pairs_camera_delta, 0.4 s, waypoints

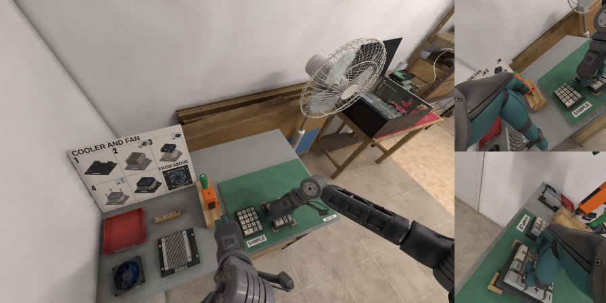R 210 271 751, 6 57 82, -95 28 -13, 10, tips 17 29 107, 18 64 106, 6 44 74, -10 40 66. L 16 254 497, 0 59 81, 23 78 -57, 96, tips 15 12 123, 21 -106 124, 4 -106 125, -13 -107 122. Base. Camera 799, 0 -59 -81

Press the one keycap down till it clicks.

R: position x=+2 y=-2 z=-3 rotation rx=-0.1 ry=+0.4 rz=+0.1 grip=+17 thumb thumb_x=-1 thumb_y=-10 thumb_z=+1 index index_x=-3 index_y=+16 index_z=+3 middle middle_x=+0 middle_y=+0 middle_z=+0 ring ring_x=+0 ring_y=+0 ring_z=+0 | L: position x=+0 y=+0 z=+0 | base forward=+1 left=+0 turn_left=+0.0
